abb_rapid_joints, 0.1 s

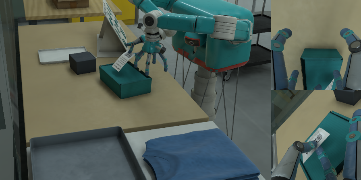R joints 114 15 -92 98 -121 99 118, 488 21 970, 80 -24 -55, -56 5 -83, 0, tips 0 -6 122, 87 0 116, 0 5 123, -86 0 116. L joints 102 59 -84 95 -73 87 103, 492 216 972, 1 1 -100, 68 73 2, 119, tips 0 66 123, 66 0 123, 0 -66 123, -66 0 123. Torso joints 358. Base. Camera 1276 1531 1629, -42 -79 -45, -89 46 2
T_ROB_R: MoveAbsJ [113.9,14.7,-91.8,98.4,-121.4,99.1,117.9], vmax, fine, tool0;
T_ROB_R: g_MoveTo 0.0;
T_ROB_R: Set_thumb [0.0,-5.7,122.4];
T_ROB_R: Set_index [86.7,0.0,116.3];
T_ROB_R: Set_middle [0.0,4.7,123.1];
T_ROB_R: Set_ring [-85.9,0.0,115.8];
T_ROB_L: MoveAbsJ [102.4,59.1,-84.1,95.2,-73.4,87.2,103.1], vmax, fine, tool0;
T_ROB_L: g_MoveTo 119.0;
T_ROB_L: Set_thumb [0.0,66.3,123.2];
T_ROB_L: Set_index [65.7,0.0,123.4];
T_ROB_L: Set_middle [0.0,-66.2,122.8];
T_ROB_L: Set_ring [-66.2,0.0,122.8];
Set_torso [358.5];
Set_base [0.0,0.0,0.0];

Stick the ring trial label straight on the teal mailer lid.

T_ROB_R: MoveAbsJ [114.1,15.0,-91.7,98.8,-121.2,99.0,118.1], vmax, fine, tool0;
T_ROB_R: Set_thumb [0.0,-4.0,120.7];
T_ROB_R: Set_index [91.0,0.0,112.7];
T_ROB_R: Set_middle [0.0,1.0,121.2];
T_ROB_R: Set_ring [-85.6,0.0,115.9];
T_ROB_L: MoveAbsJ [102.6,59.1,-84.1,95.2,-73.3,87.4,103.2], vmax, fine, tool0;
T_ROB_L: g_MoveTo 118.8;
T_ROB_L: Set_thumb [0.0,65.8,122.8];
T_ROB_L: Set_index [66.3,0.0,123.8];
T_ROB_L: Set_ring [-66.2,0.0,122.9];
Set_torso [357.6];
Set_base [0.1,0.0,0.0];
